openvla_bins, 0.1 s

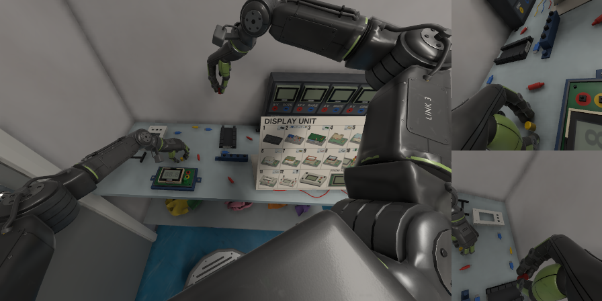R -20 -207 506, -1 65 76, -74 -52 43, 4, tips 15 37 125, 24 53 125, 6 57 126, -10 43 56, -22 42 51. L -212 39 729, 2 62 78, -78 50 -38, 24, tips 16 -27 124, 23 -66 126, 7 -66 125, -10 -40 66, -22 -40 59. Base. Head -25 49. Camera 595, 0 -65 -76

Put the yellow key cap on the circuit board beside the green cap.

128 128 128 128 128 128 0 128 128 128 128 128 128 128 128 128 128 128 128 128 128 128 128 126 126 128 128 128 65 128 128 128 128 128 128 128 128 128 128 128 128 128 128 128 128 128 128 128 128
